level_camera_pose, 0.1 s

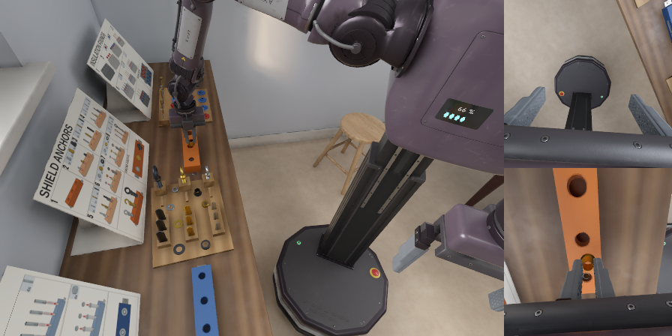R -187 643 703, 0 100 0, 98 0 21, 14. L 275 345 120, 0 100 0, -92 0 39, 110. Base. Camera 730, 4 75 67, 100 -5 0
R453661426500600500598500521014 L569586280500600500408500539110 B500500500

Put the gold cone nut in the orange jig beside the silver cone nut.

R451665430500600500598500521000
